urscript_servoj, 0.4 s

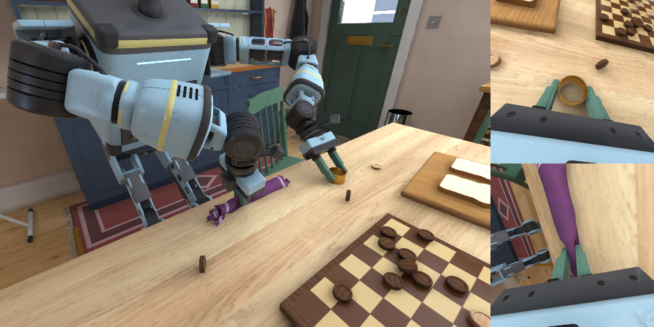R joints 123 15 -113 77 -61 67 -30, 517 -34 20, -27 22 -94, 95 -12 -30, 14. L joints 121 47 -120 106 -159 44 -89, 630 240 21, 75 -10 -65, -14 -99 -1, 50. Torso joints 361. Base. Camera 882 -373 388, -63 61 -48, 70 71 -1
servoj([2.1392, 0.2642, -1.9734, 1.3360, -1.0571, 1.1678, -0.5181]) # right
rq_move(223) # right
servoj([2.1067, 0.8282, -2.0993, 1.8497, -2.7771, 0.7762, -1.5462]) # left
rq_move(139) # left
set_torso([0.361])
set_base([0.000, 0.000, 0.0000])

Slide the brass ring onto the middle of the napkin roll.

servoj([2.1456, 0.2671, -1.9754, 1.3474, -1.0647, 1.1604, -0.5098]) # right
rq_move(174) # right
servoj([2.1388, 0.8370, -2.1008, 1.8681, -2.7395, 0.7842, -1.5717]) # left
rq_move(162) # left
set_base([0.000, 0.000, -0.0001])
